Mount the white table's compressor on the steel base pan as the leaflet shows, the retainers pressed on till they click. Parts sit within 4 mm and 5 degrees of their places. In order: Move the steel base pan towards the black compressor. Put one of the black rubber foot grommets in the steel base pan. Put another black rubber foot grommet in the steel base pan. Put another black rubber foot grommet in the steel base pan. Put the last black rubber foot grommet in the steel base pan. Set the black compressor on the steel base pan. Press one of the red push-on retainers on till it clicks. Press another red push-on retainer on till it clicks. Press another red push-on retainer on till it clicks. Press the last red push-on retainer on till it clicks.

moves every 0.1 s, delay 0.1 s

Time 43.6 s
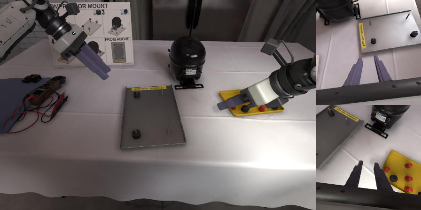C543 R558583343471582550587500549036e628516256 L453574373554584504507500400036e406536298 E503544

R550506513500510500500
R542506511500508499500
R532504509500506499500
R517502505500504499500
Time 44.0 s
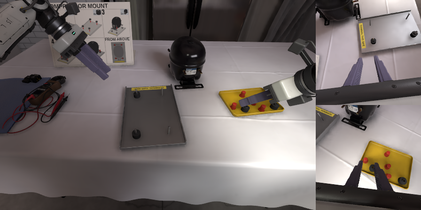C543 R578585348478582553593500538036e632521249 L453574373554584504507500400036e406536298 E503544

hold
R500500500
R500499500500500500500
hold
R499501501
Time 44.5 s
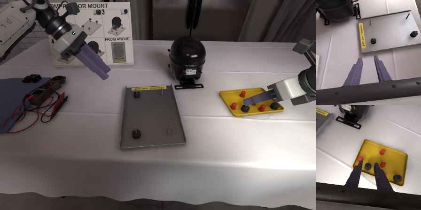C543 R581586349480582554594500535036e632521248 L453574373554584504507500400036e406536298 E503544

R498510506
R497519510e495498512
R498521508
R499517504
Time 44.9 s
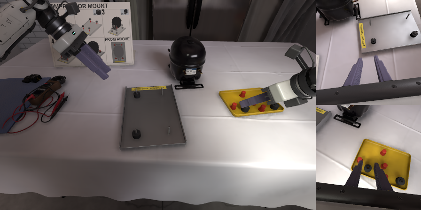C543 R580591351480582554594500535036e631521251 L453574373554584504507500400036e406536298 E503544

R500511501
R500504500
hold
hold
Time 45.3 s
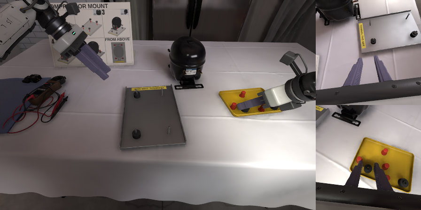C543 R580594352480582554594500535036e631522252 L453574373554584504507500400036e407536298 E503544

R501503499499500500497
hold
hold
R501503500499500499497
hold
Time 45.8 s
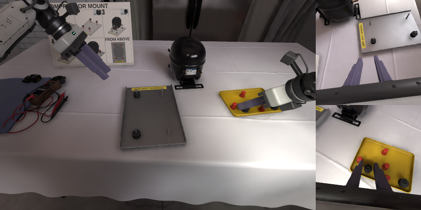C543 R580594352479581554594501535033e631522252 L453574373554584504507500400036e407536298 E503544

R501503499500500499497
hold
R501503499499500499497
hold
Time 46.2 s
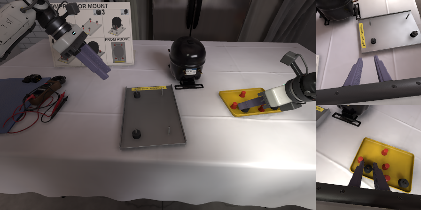C543 R580594352479581555593500536027e631522252 L453574373554584504507500400036e407536298 E503544

R501503500499500500497
hold
hold
R500496499
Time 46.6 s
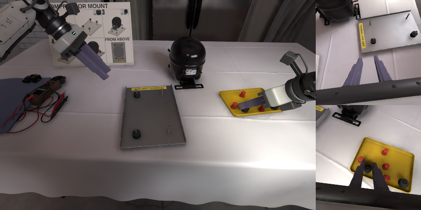C543 R580594352479582554593500536024e631522252 L453574373554584504507500400036e407536298 E503544

R499483498
R488473494500498500500
R471474486500495500500
R459482480500492499500e497489502
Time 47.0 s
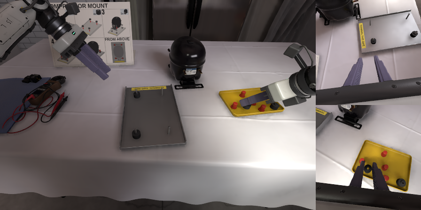C543 R578588351479582553593500537024e631521251 L453574373554584504507500400036e406536298 E503544

R455489478500491500500e495488505
R454494477500491500500
R453497476500491500500
R453498475500491501500
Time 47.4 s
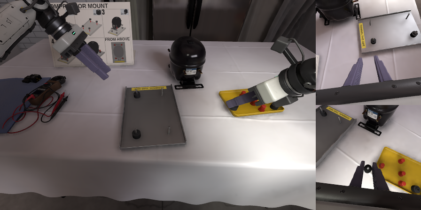C543 R559582341473582551588499548024e629516253 L453574373554584504507500400036e406536298 E503544

R453499475500490501500
R454499475499490500500e487489517
R454498475499490500500e484487519
R454498475500490500500e483488520
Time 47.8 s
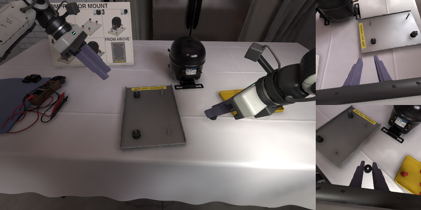C543 R539582330466582546580500560024e624513260 L453574373554584504507500400036e406536298 E503544

R454499475500490501500e480489521
R459498478500491501500
R468498483500493500500
R479499489499496500500
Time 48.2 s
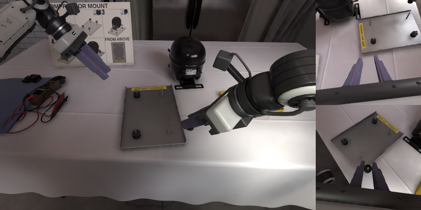C543 R519581320460582541571499571024e616507269 L453574373554584504507500400036e407536298 E503544

R491500495
hold
hold
hold
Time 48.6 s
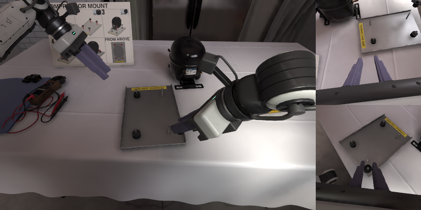C543 R514581317458582539568500573024e612506272 L453574373554584504507500400036e406536298 E503544

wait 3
R501500501
hold
R500500500
hold
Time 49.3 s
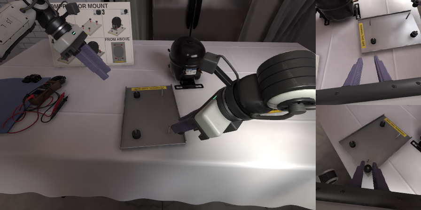C543 R514581317458582539568500573024e613507271 L453574373554584504507500400036e406536298 E503544

R498500501
R492500507
R485501513
R483503514
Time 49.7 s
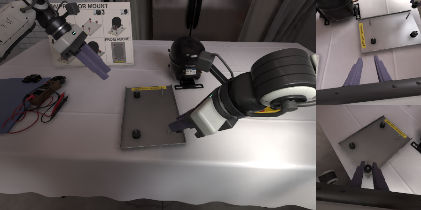C543 R512581319458582539568500573024e611506273 L453574373554584504507500400036e406536298 E503544

R486505512
R492507507
R497509503e496501504
R500512500
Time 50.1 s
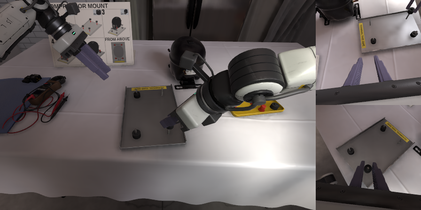C543 R507583323458582538568500573024e605507279 L453574373554584504507500400036e406536298 E503544

R500514500
R500518500
R500518500
R500511500
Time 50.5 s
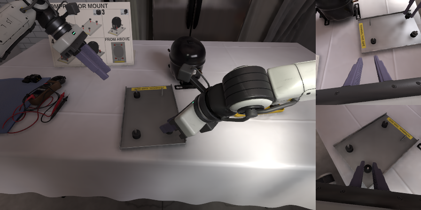C543 R507590323458582539568500573024e604510280 L453574373554584504507500400036e406536298 E503544

hold
hold
hold
R500500500501500500512
hold
